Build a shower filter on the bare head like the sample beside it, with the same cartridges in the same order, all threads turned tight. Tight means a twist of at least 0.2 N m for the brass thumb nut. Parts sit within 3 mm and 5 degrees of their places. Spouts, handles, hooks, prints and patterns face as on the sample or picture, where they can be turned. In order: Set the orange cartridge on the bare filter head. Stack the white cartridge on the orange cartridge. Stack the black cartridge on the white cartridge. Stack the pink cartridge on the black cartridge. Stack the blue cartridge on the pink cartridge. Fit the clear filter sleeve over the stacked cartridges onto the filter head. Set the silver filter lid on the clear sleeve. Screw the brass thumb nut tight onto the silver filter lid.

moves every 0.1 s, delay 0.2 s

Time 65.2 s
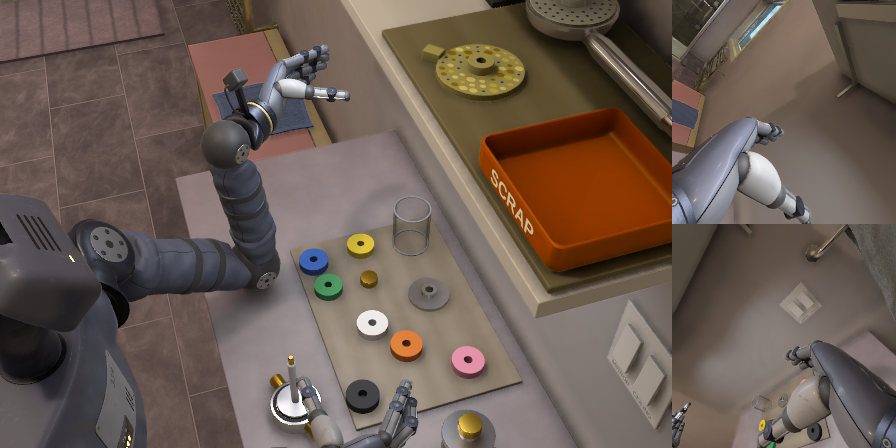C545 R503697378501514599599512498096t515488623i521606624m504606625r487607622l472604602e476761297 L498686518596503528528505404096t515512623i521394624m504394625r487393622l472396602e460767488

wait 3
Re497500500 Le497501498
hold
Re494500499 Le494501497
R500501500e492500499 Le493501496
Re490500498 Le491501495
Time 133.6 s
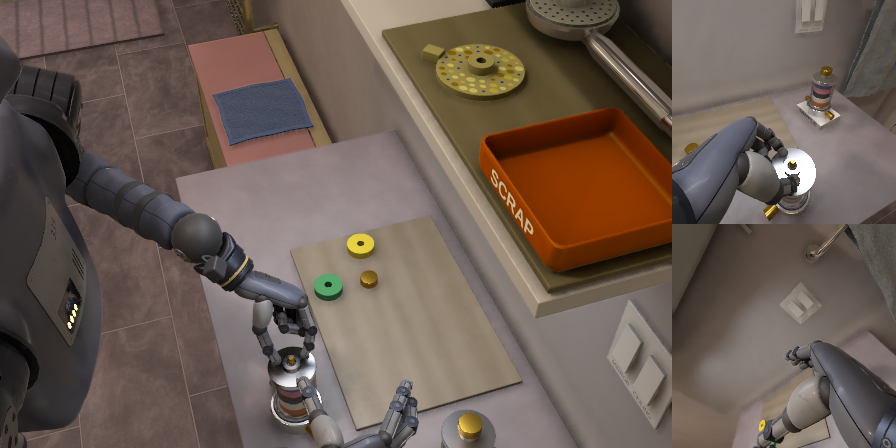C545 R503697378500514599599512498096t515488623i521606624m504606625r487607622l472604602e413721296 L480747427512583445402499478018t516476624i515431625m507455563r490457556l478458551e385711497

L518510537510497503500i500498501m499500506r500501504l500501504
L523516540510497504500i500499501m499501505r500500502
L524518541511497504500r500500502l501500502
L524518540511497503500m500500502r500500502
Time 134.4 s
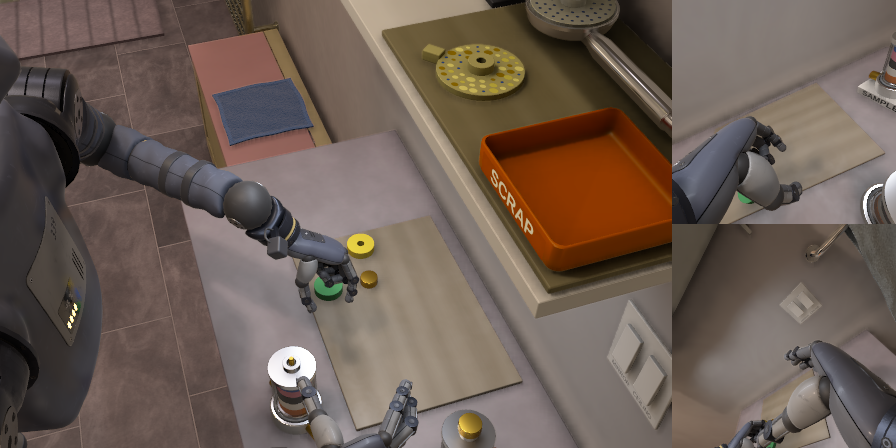C545 R503697378500514599599512498096t515488623i521606624m504606625r487607622l472604602e413721296 L496756460507596473405499470031t515485624i515422626m506456574r490459564l478461558e398706506

L523518540511497503500r500501501
L522517537511497503500
L520515534510497503500
L515512525507498502500
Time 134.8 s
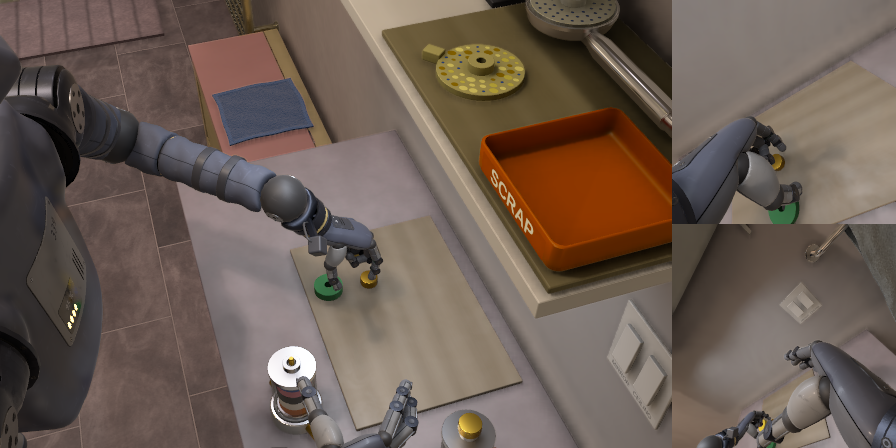C545 R503697378500514599599512498096t515488623i521606624m504606625r487607622l472604602e413721296 L507764478503599490406499465031t515485624i515422626m506456574r490460566l478461560e407706507

L510508517505499501500
L505504508
L501501502
hold
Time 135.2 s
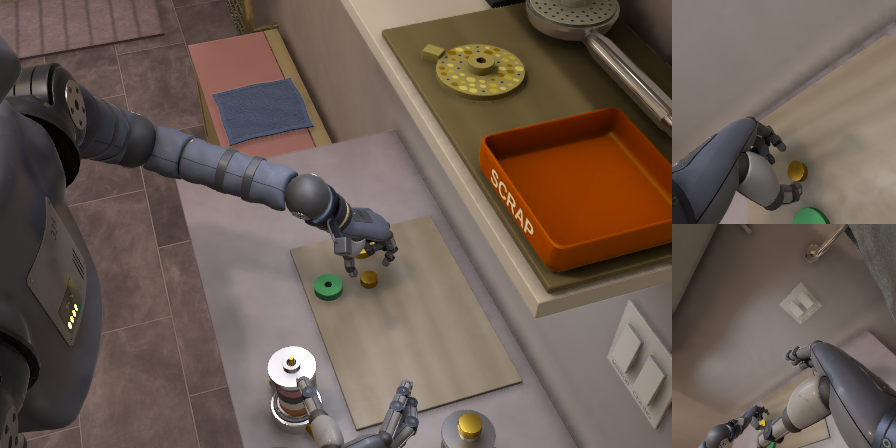C545 R503697378500514599599512498096t515488623i521606624m504606625r487607622l472604602e413721296 L513769488500600500407499463031t515485624i515422626m506456574r490460566l478461560e414707505

hold
Lt499501500i500498500
Lt499507501i502492501m500499511
Lt500516501i505485501m499488533
Lt500523499i506479499m499459546
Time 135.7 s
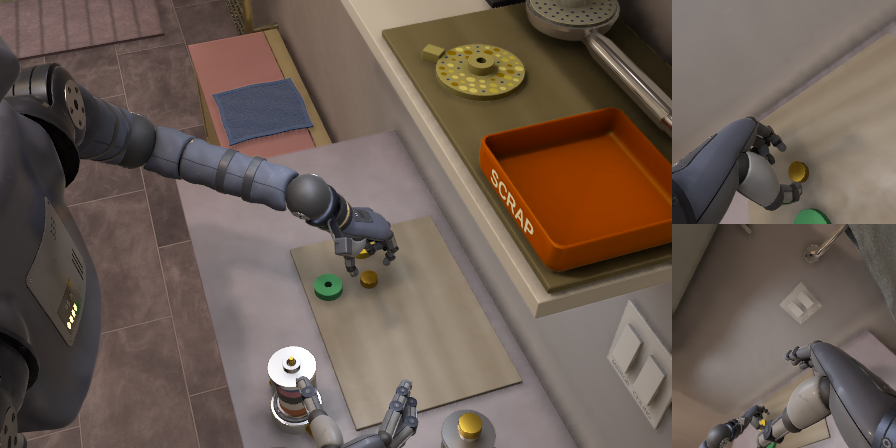C545 R503697378500514599599512498096t515488623i521606624m504606625r487607622l472604602e413721296 L513769488500600500407500463031t515485624i515421626m506456574r490460566l478461560e414707505

Lt500520498i506481498m501446537
Li504489498m502452516
Lm501473502
hold
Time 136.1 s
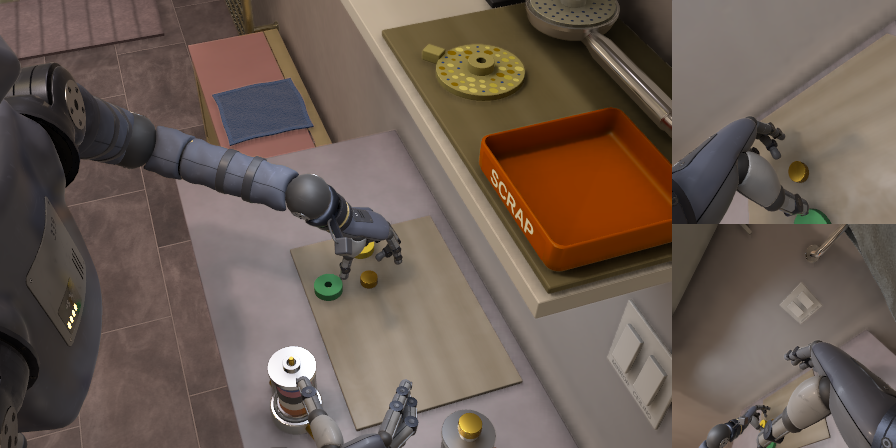C545 R503697378500514599599512498096t515488623i521606624m504606625r487607622l472604602e413721296 L513769488500600500407500463083t515507624i521398625m505420623r490460566l478461560e414707505

hold
L500501500t500492501i500508501m500509500
L500502501t500489501i500512501m500512500
L499504501t500485501i500513500m500512500
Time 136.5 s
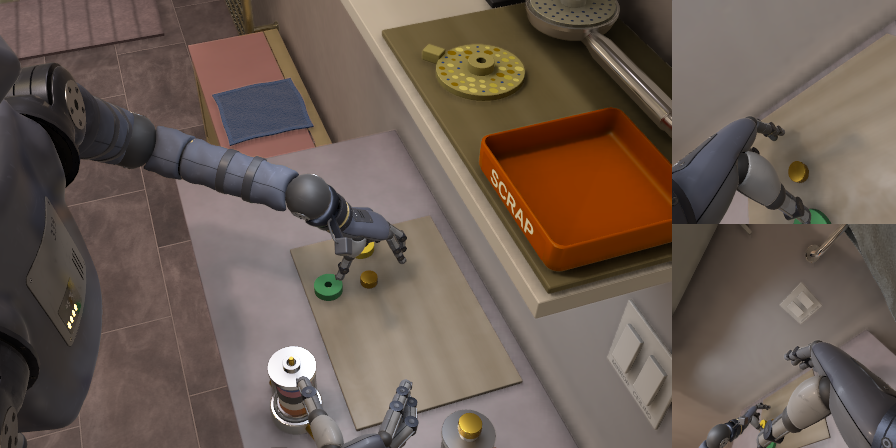C545 R503697378500514599599512498096t515488623i521606624m504606625r487607622l472604602e413721296 L513769488500600500407500463096t515512623i523395624m506394625r490460566l478461560e414707505

L499505502t500488500i500510500m500512500
L499507502t500488500i500511500m500512500
L499507502t500489500i500511500m500512500
L500507501t500495500i500504500m500505500
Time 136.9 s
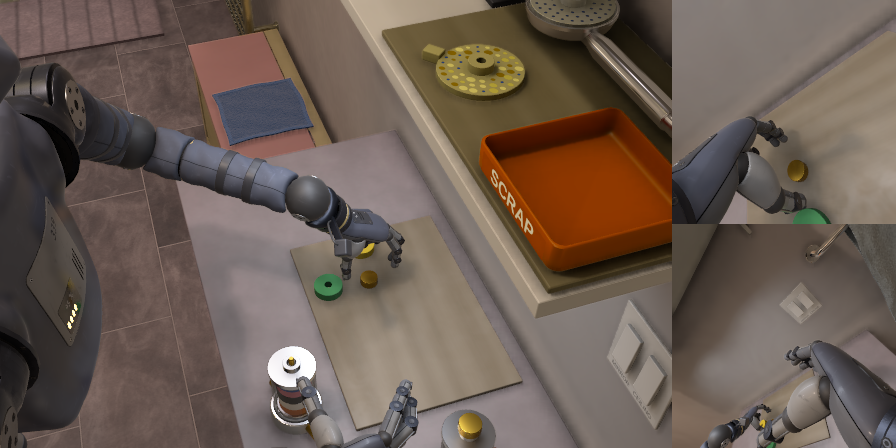C545 R503697378500514599599512498096t515488623i521606624m504606625r487607622l472604602e413721296 L512770489500600500407500463072t515496624i523410625m506409625r490460566l478461560e414708505

L500506501t500496500i500504500m500505500
L500505501t501500500i500501500m500501500
L499505501t500495499i500504499m500504499r500500499l501500499
L499506501t500499500i500501500m500501500r500499500l501500500
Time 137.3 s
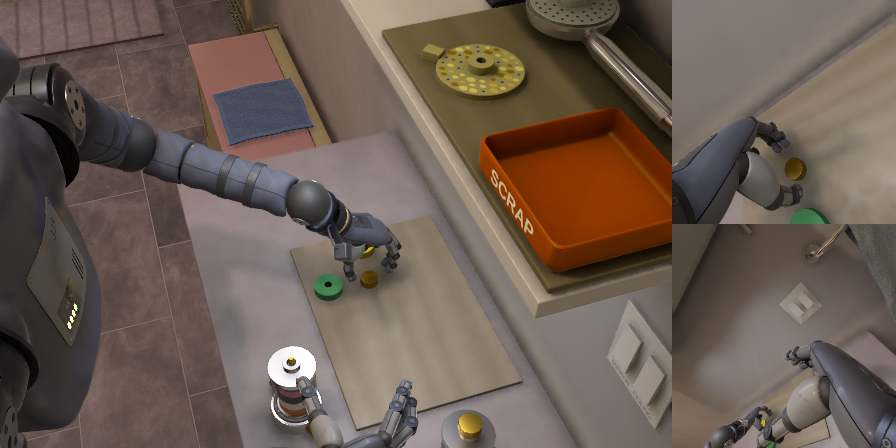C545 R503697378500514599599512498096t515488623i521606624m504606625r487607622l472604602e413721296 L512774490500600500407500463053t515487624i523419626m506419625r490460566l478461560e414708504

L500506500t500493500i500504500m500504500r500500499l500500499
L500505500t500501500i500499500m500499500r500500501l500500501
L500505500m500499500
L500504500
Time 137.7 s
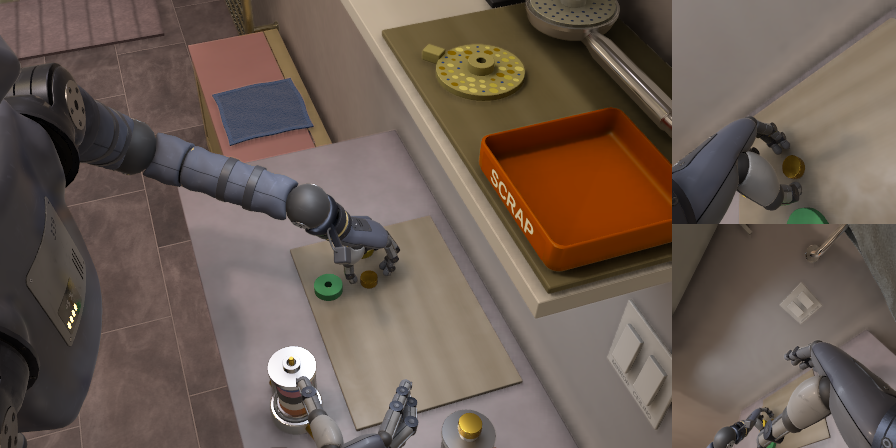C545 R503697378500514599599512498096t515488623i521606624m504606625r487607622l472604602e413721296 L512776490500600500407500463048t515484624i523422625m506422625r490460566l479461559e414709503

L500502500
L500501500
hold
hold
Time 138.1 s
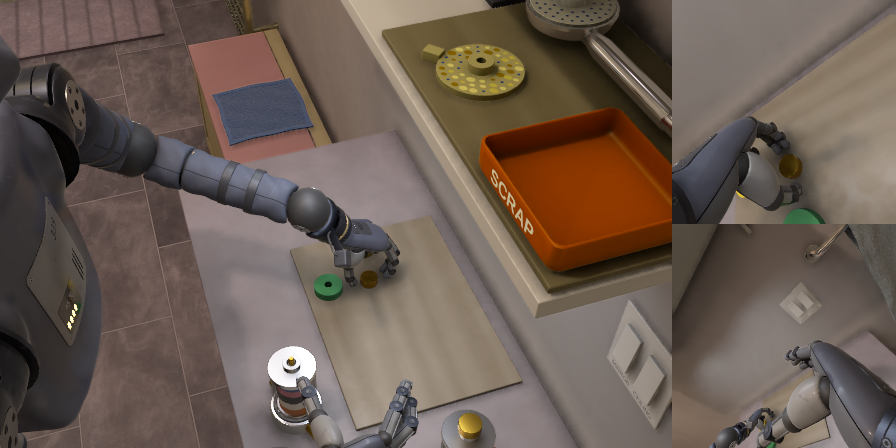C545 R503697378500514599599512498096t515488623i521606624m504606625r487607622l472604602e413721296 L512778490500600500407500463049t515485624i523421625m506422625r490460566l479461560e414710502

hold
Lt500491500i500508500m500508500
Lt500488500i500512500m500512500
Lt500489500i500511500m500511500
Lt500498500i500501500m500501500r500500499l500500499
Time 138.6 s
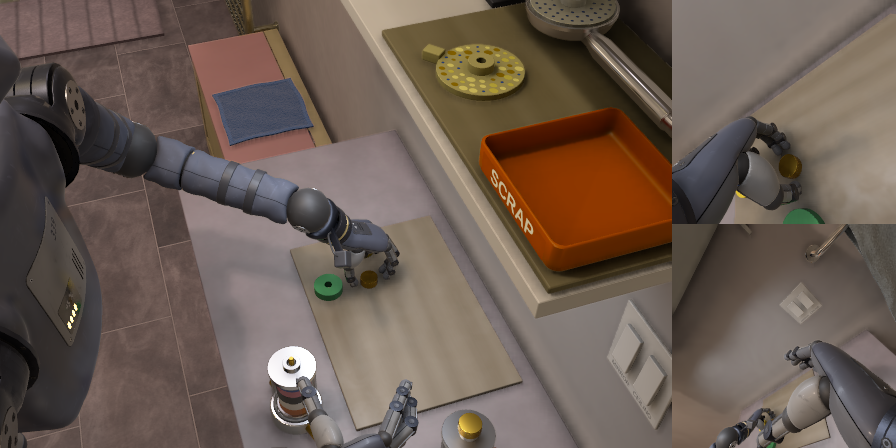C545 R503697378500514599599512498096t515488623i521606624m504606625r487607622l472604602e413721296 L512778490500600500407500463040t515481624i523426625m506426625r490460566l479461560e414710502

Lt501493499i500502500m500503499r500500498l500500498
Lt501487497i499505499m500505498r500500497l500500497
Lt501484496i499508498m500508497r500500497l501500497
Lt501485496i499509498m500508498r500500497
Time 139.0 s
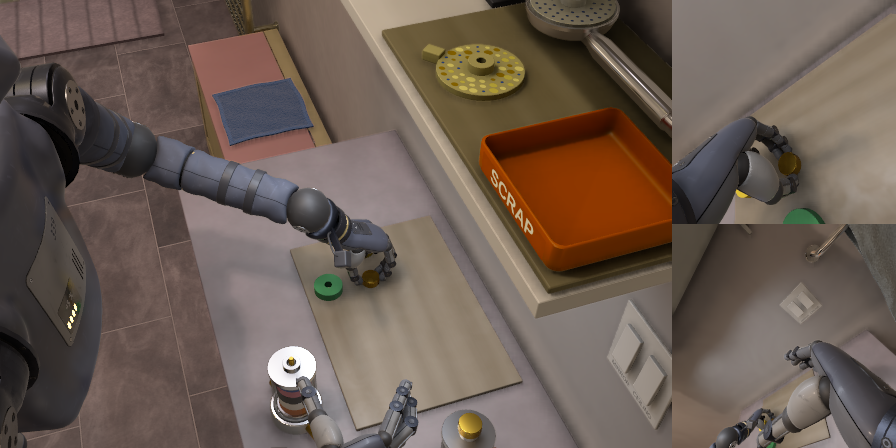C545 R503697378500514599599512498096t515488623i521606624m504606625r487607622l472604602e413721296 L512778490500600500407500463026t515473624i523431625m506433625r490460565l479461559e414710502

R499504501499500500500 L500495500r500500497l501499498
R497511503497498499500 L500488500500499500500r500500497l500500498
R494522506495496498500 L497480494500498500500r500500497l500500498
R492533509492495497500 L491474484500498500500r500500497l500500498
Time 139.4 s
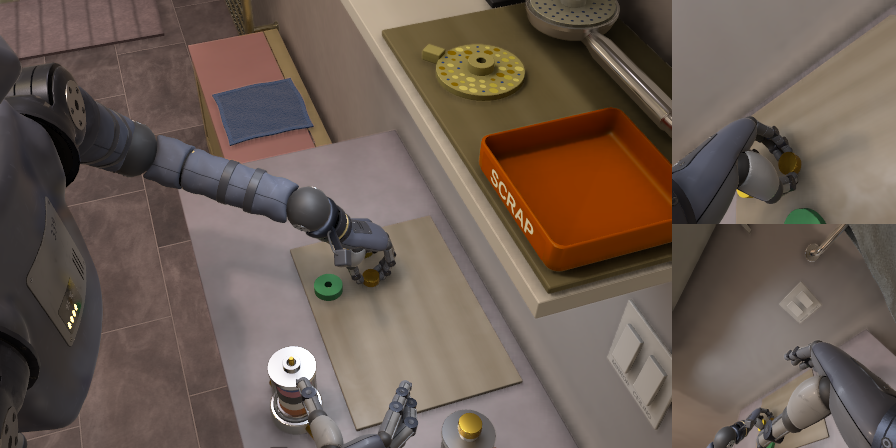C545 R503699378500515599599512498096t515488623i521606624m504606625r487607622l472604602e413721296 L512777490500600500407500463023t516472624i523433625m506435625r490460561l479460555e414710503

R490540510490494496500 L485473473500497500500e492498502
R488543511489494495500 L481476465500497500500r500499498l500499498
R488545512488493495500 L478479460500497500500
R489546513488493496500 L478480459500497500500
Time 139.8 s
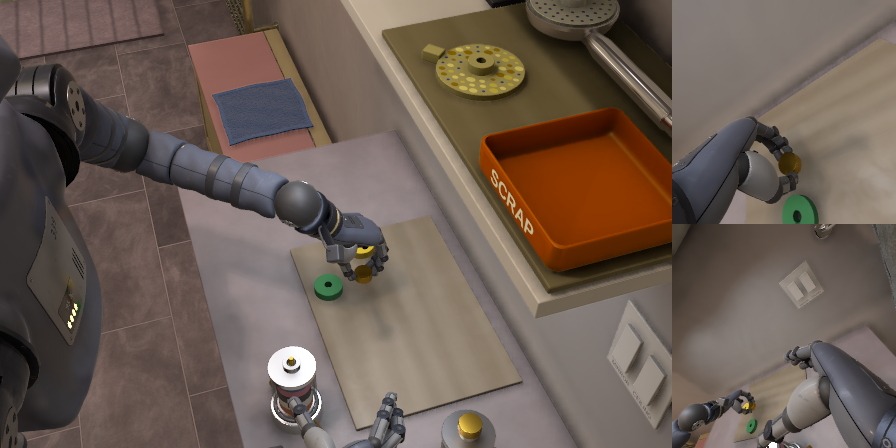C545 R499714382493528596600507505096t515488623i521606624m504606625r487607622l472604602e412720294 L507766481500600500409500459023t516472624i523433625m506435625r490460558l479460553e411708504

R489545513489493496500 L478481459500497501500r499499499l500499499
R489545513489493496500 L478481460500497501500
R489544512488494496500 L478481460500497500500
R489541512489494496500 L478480459500497500500r500498499
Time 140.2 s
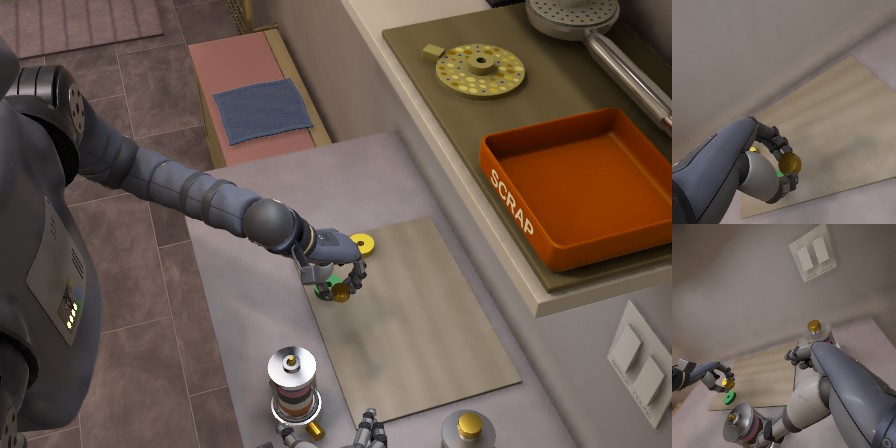C545 R494735388485545588599502515096t515488623i521606624m504606625r487607622l472604602e412720294 L497757464500600500411500454023t516472624i523433625m506435625r490459557l478459551e408713499

R491534510491495497500 L478480460500497501500e505515477
R494524507494496498500 L478481460500497501500e508515475
R496514504496498498500 L479481461500497500500
L480482462500498500500
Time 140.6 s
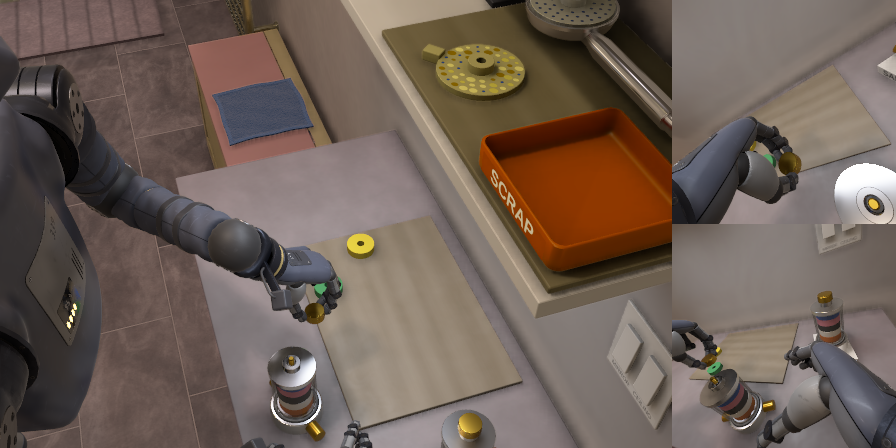C545 R489752393481558579597500523096t515488623i521606624m504606625r487607622l472604602e413721297 L487748446500600500413500450023t516472624i523433625m506435625r490457556l478458551e408719489

L483485469500498501500
L488490478
L494494487500499500500e499505484
Le497503491
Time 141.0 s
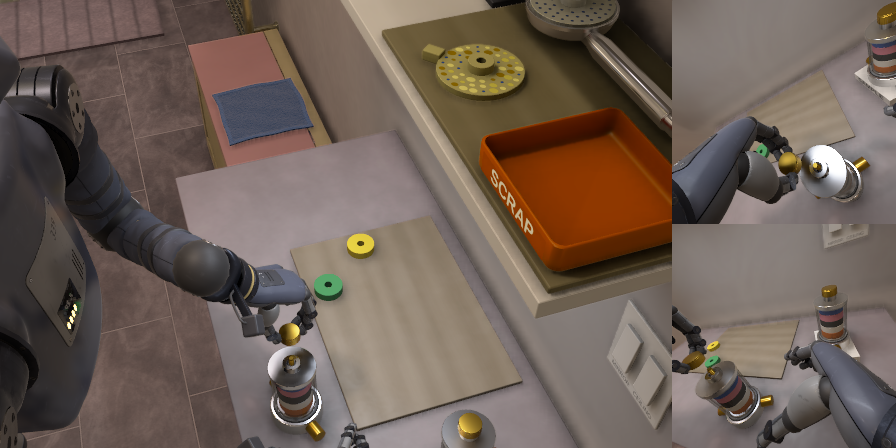C545 R489755393481560577597499525096t515488623i521606624m504606625r487607622l472604602e413722298 L478741431500600500415500447023t516472624i523433625m506435625r490457556l478458551e410726476

hold
hold
R500500500
R499502504501500501500t500505501i500495501m500495500r500495500l500497502 L501500496e499502493
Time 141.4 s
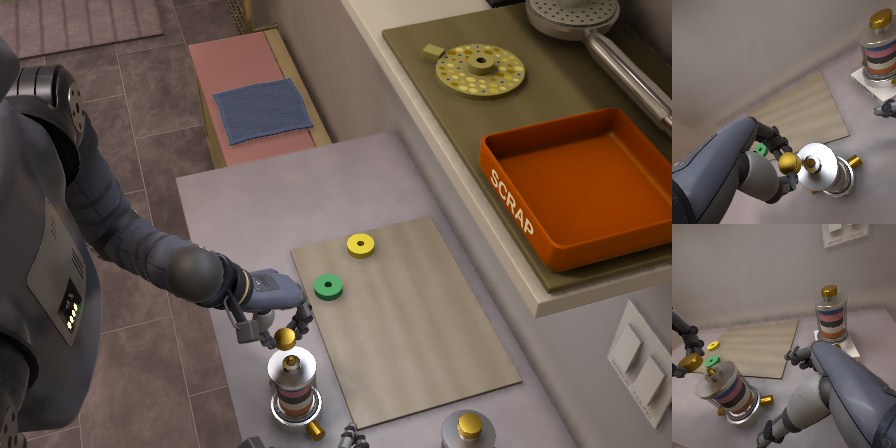C545 R489755393481560577597500524096t515488623i521606624m504606625r487607622l472604602e413722298 L478740429500600500416500446023t516472624i523433625m506435625r490457556l478458551e410727472

R497505511503500501500 L504500489e499506481
R495509520506500502500t500505501i500494501m500495500r500495500l500497502 L505501486e498506476
R493512529510500502500t500503501i500498500m500499500r500497500l500497502 L504504489e496504481
R491514533511500502500t500509502i500496501m500498500 L502506494e493502488
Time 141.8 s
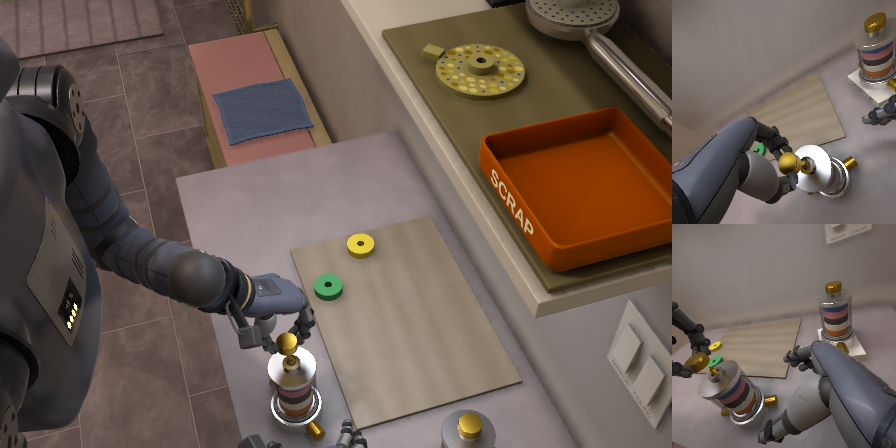C545 R488756397480558579597500525094t515493624i521601625m504602625r488602622l472602604e413723300 L479740426500600500416500446023t516472624i523433625m506435625r490457556l478458551e410728468

R491512534510500503500t500503501i500499500m500499500e505508519 L501507499e491501493
R492509530507500502500t500508501i500496501m500497500r500499500 L500507501e491501496
R493506524503500501500t500513501i500494501m500496500 L500506500
R494504520t500515501i500493501m500496500 L499505499
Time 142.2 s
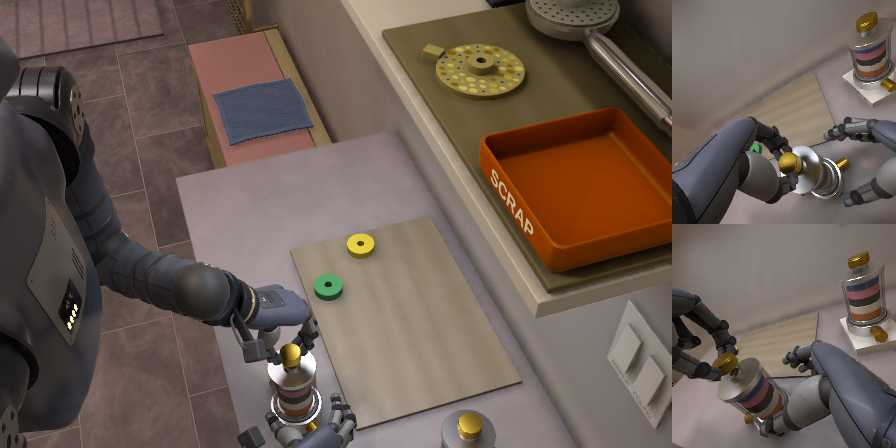C545 R484761411478544587597500525085t515498626i521597626m504600625r488600622l472598606e415726307 L480743424500600500416500446023t516472624i523433625m506435625r490457556l478458551e407730462

R494503519t500491498i500504499m500501500
R495502519t500485498m500502500
R495502519t501485497
R497501512t500495499
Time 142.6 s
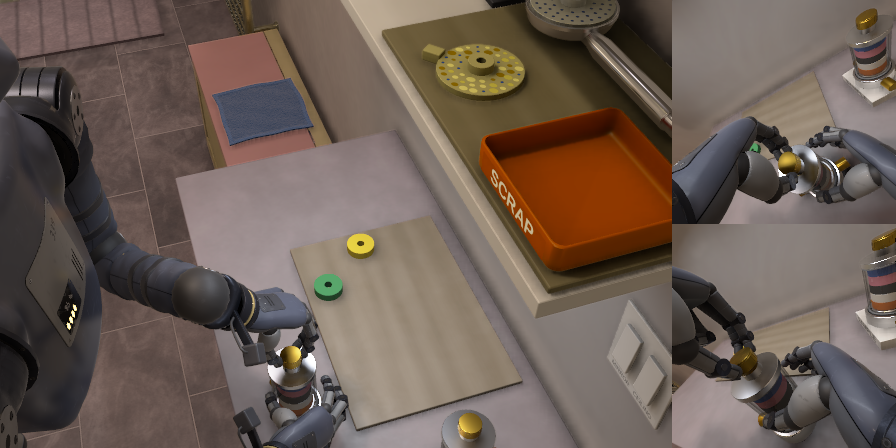C545 R482763420477542588597500525078t515503626i521595626m504597625r488599622l472598606e415728315 L480744424501600500416501446023t515471624i523433625m506435625r490457556l478458551e405730462

R499500504t500500499
R500500500t500502500 Lt500486496
hold
hold
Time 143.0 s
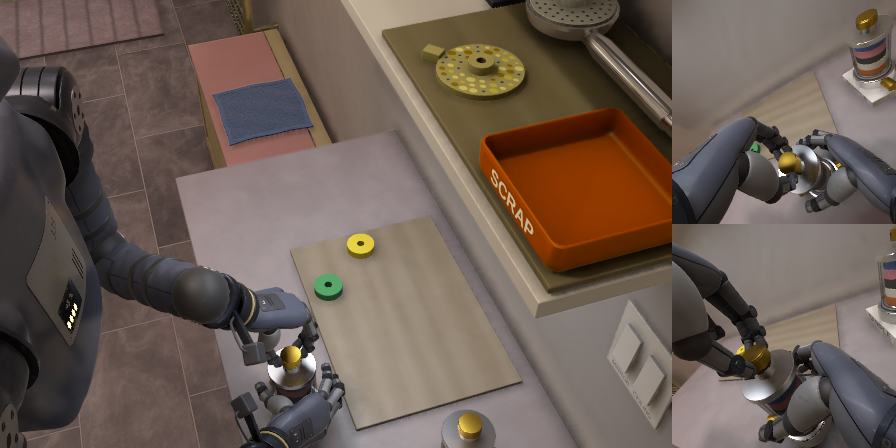C545 R481763425477543588597500525089t515495624i521598626m504598625r488599622l472598606e414729320 L480744424501600500416501446023t516471624i523433625m506435625r490457556l478458551e405730462

Rt500510501i500492500m500492500r500492500l500492503 L500501500500511501500
Rt500514501i500489500m500488500r500488500l500489503 L500501500500522501500
Rt500513500i500489500m500488500r500488500l500488502 L500502501499526500500
Rt500510500i500489500m500488500r500488500l500491500 L500502501499526500500
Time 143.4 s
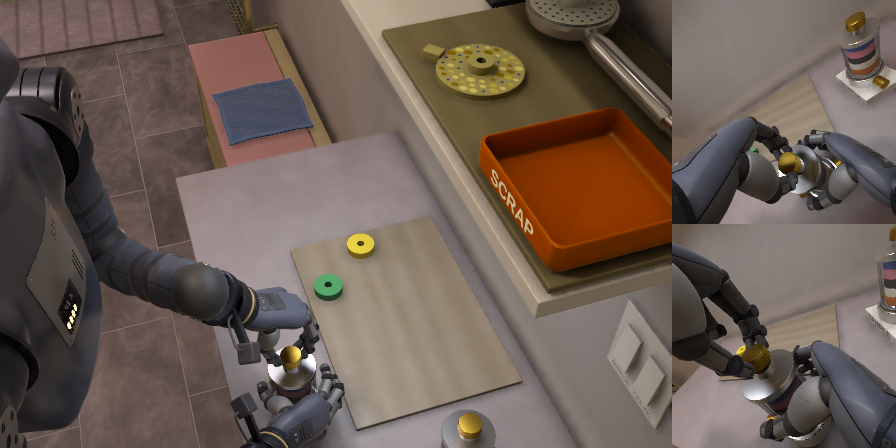C545 R481763425477543588597500525084t515497624i521596626m504596625r488597622l472595607e414729320 L480744424500600500412500452023t515471624i523433625m506435625r490457556l478458551e405729464

Rt500496500i500489500m500488500r500488500l500493499 L500501500500526500500e504487537
Ri500493500m500501500r500501500l500491499 L501501500500526500500
Rt500508500i500501500m500501500r500500499l500502500 L501501500500526501500
Rt501519499i500500499m500500499r500499499l500505500 L500501500500524500500
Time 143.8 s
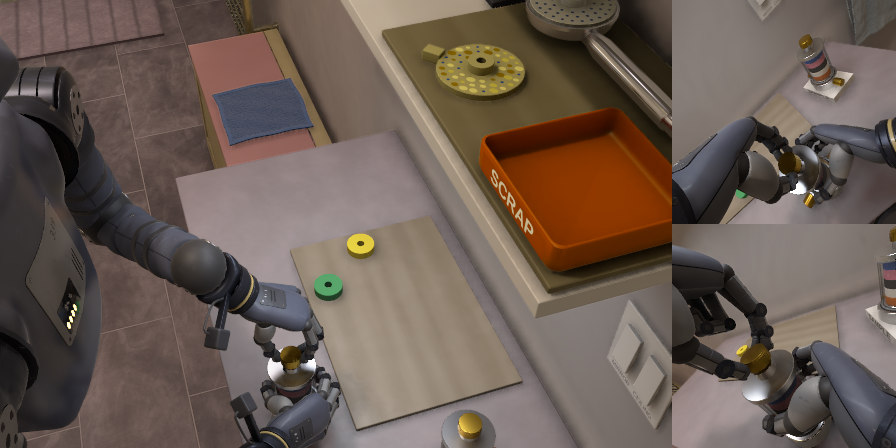C545 R481763425478543588597500525063t515505625i521582626m504583626r487584622l473579610e414729320 L480744424501600500401501489023t516471624i523433625m506435625r490457556l478458551e406725479

Rt501523498i500498499m500496499 L500501500500515500500
Rt501519499i500494500m500495499l500501500
Ri500492500m500492499
hold
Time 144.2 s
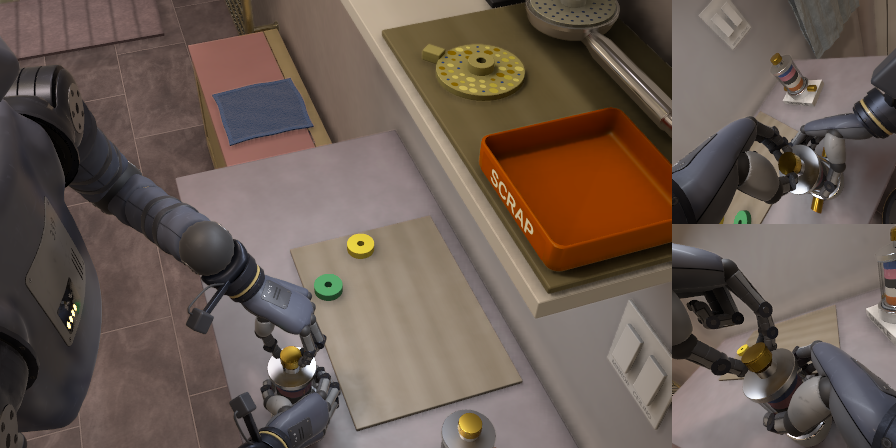C545 R480763425478543588597500525061t515508624i521583625m504585625r487585621l473582609e414730320 L480744424500600500402500521023t516472624i523433625m506435625r490457556l478458551e408719490

Rt500522498i500490499m500492499r500495500 L501501501t499489497i500506498m500504498
Rt501533494i499485498m500489498r500494500 L510502506t500496499i500502499m500501499
R501501500t501534494 L519502509t500501500i500499500m500499500
R500503500t502535494i499483498m501487498 L525501507t499501500i499497501m500497501
R500504500t501533494m501486498r501493500 L525501500t499499500i500495501m500495501
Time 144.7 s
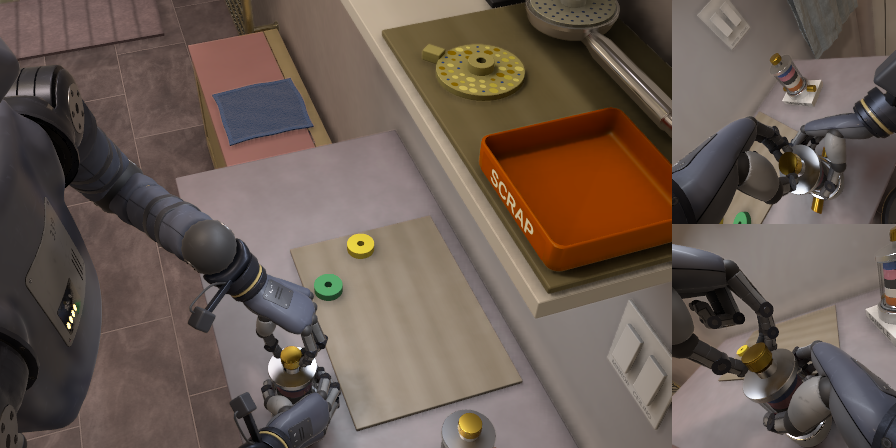C545 R481763425478543588597500525059t515509624i521582625m504584625r487585621l473581610e414730320 L481744425500600500402500522023t516473624i524434625m506436624r490457556l478458551e409719491

R499505500 L519500490t501496499i500497500
L510499482t504495499
R498505500 L499500480t507495499
R498505500 L490500481499500500500t511498500
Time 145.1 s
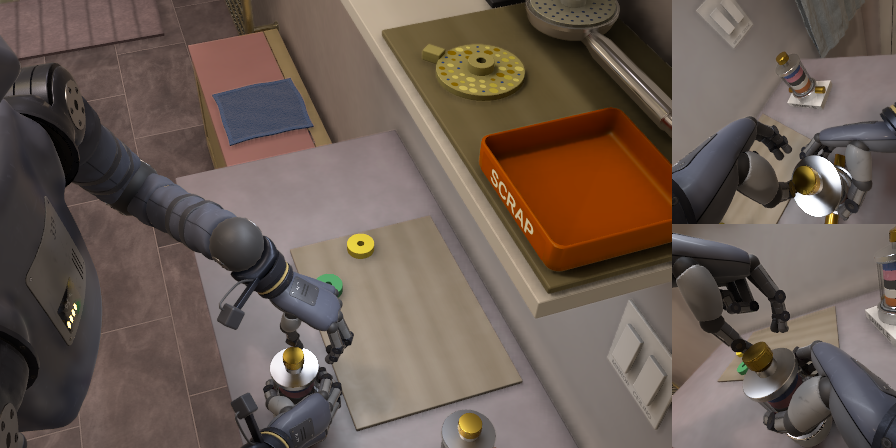C545 R481764425478543588597499525059t516509624i521582625m504584625r488585621l473581610e414729319 L490745425500600501402500521034t510480624i523430625m506432625r490457556l478458551e416719489

L482501489t512505502
Rt499535493m500488498 L479502499t510511503
L483503511t504515503
L491502518t498515503e489490519
